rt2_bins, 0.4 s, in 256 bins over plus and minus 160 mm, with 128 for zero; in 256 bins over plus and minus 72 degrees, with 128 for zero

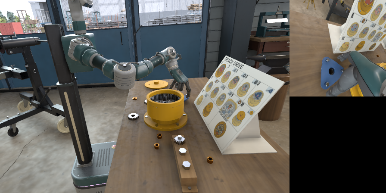R 593 -250 62, -12 12 -99, 64 -75 -17, 96, tips 15 -12 123, 24 106 124, 7 106 125, -10 40 66, -21 39 60. Base. Camera 294 -1157 453, 10 91 -40, 99 -13 -6

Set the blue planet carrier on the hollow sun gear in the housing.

0 128 128 107 128 128 127 0 128 128 128 128 128 128 128 128 128 128 128 128 128 128 128 128 128 128
